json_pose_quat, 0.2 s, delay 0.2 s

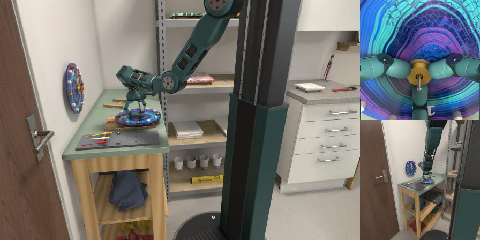R 277 -426 895, 0 0 -100, 79 61 1, 21, tips 0 -20 136, 17 10 135, -15 9 136. Base. Camera 582 684 1330, -41 -83 -38, -89 45 0
{"arm": {"position": [0.277, -0.426, 0.895], "rotation": [0.001, 0.441, 0.898, 0.002], "gripper": 0.021, "thumb": [0.000, -0.020, 0.136], "index": [0.017, 0.010, 0.135], "middle": [-0.015, 0.009, 0.136]}, "base": [0.000, 0.000, 0.000]}

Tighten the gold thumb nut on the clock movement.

{"arm": {"position": [0.277, -0.425, 0.896], "rotation": [-0.004, 0.691, 0.723, 0.001], "gripper": 0.007, "thumb": [0.000, -0.017, 0.135], "index": [0.015, 0.009, 0.134], "middle": [-0.012, 0.007, 0.134]}}
